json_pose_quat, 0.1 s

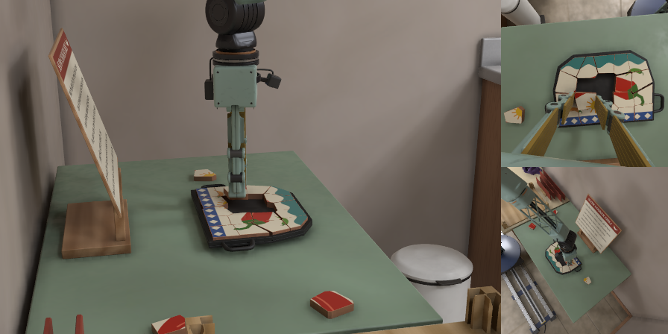R 855 -61 63, 0 0 -100, -61 79 0, 55. Base. Camera -64 1015 539, 61 -74 -30, -77 -63 -1
{"arm": {"position": [0.855, -0.061, 0.063], "rotation": [0.000, -0.321, 0.947, 0.002], "gripper": 0.055}, "base": [0.000, 0.000, 0.000]}

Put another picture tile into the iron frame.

{"arm": {"position": [0.855, -0.061, 0.059], "gripper": 0.051}}
